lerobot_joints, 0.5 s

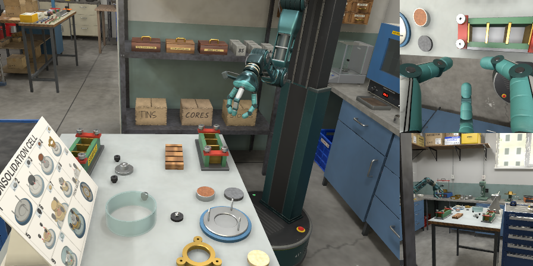R joints -22 6 120 4 -65 169, 498 168 1056, 35 8 -93, -79 -50 -35, 49, tips 0 -33 152, 29 17 152, -28 16 152. Torso joints 824. Base. Camera 1358 1082 1538, -55 -72 -42, -81 58 7
{"j1.pos": -21.9, "j2.pos": 5.8, "j3.pos": 120.0, "j4.pos": 4.4, "j5.pos": -65.4, "j6.pos": 168.5, "grip.pos": 33, "thumb_x.pos": 0.0, "thumb_y.pos": -33.0, "thumb_z.pos": 152.3, "index_x.pos": 28.8, "index_y.pos": 16.6, "index_z.pos": 152.2, "middle_x.pos": -28.1, "middle_y.pos": 16.3, "middle_z.pos": 152.3, "t1.pos": 823.6, "forward.pos": 0.0, "left.pos": 0.0, "turn_left.pos": 0.0}

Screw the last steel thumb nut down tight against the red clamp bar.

{"done": true}
